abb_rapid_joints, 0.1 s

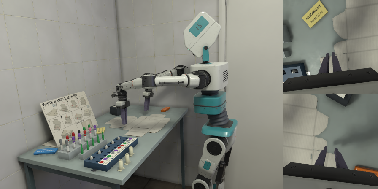R joints 93 7 -106 61 92 -71 47, 602 -37 62, 17 2 -98, 11 -99 0, 32. L joints 96 45 -108 69 99 -79 29, 562 349 68, 0 0 -100, 11 -99 0, 12. Torso joints 390. Base. Camera -352 1555 559, 52 -83 -19, -85 -52 -6
T_ROB_R: MoveAbsJ [92.8,7.4,-105.5,60.6,92.5,-71.1,47.5], vmax, fine, tool0;
T_ROB_R: g_MoveTo 31.8;
T_ROB_L: MoveAbsJ [96.0,44.7,-108.2,69.5,98.9,-78.6,29.2], vmax, fine, tool0;
T_ROB_L: g_MoveTo 12.0;
Set_torso [390.5];
Set_base [0.0,0.0,0.0];

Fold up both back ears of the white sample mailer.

T_ROB_R: MoveAbsJ [91.7,7.2,-105.7,60.2,91.8,-70.3,47.5], vmax, fine, tool0;
T_ROB_R: g_MoveTo 0.0;
T_ROB_L: MoveAbsJ [94.2,44.3,-108.4,68.5,98.5,-77.0,29.2], vmax, fine, tool0;
T_ROB_L: g_MoveTo 0.0;
Set_base [-0.1,0.1,0.0];
